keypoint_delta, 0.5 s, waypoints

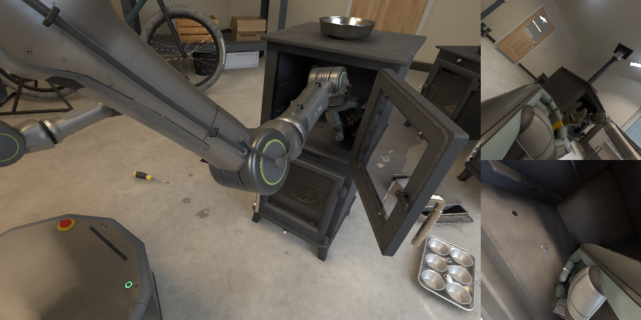R 331 409 696, 40 91 -10, 40 -7 92, 2, tips 22 40 127, 22 67 130, 8 53 87, -12 49 78, -25 48 71. L -149 322 758, 81 0 -59, -58 18 -80, 4, tips 21 -38 129, 22 -67 130, 8 -53 74, -12 -52 66, -26 -50 60. Camera 921, 2 59 81, 100 -3 0

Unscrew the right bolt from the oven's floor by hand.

R502502499500500505496501496t496510497i504490496m500499499r500500500l500500500 L501500500502499504497501497t502476486i506523483m500501501r500500501l501501501
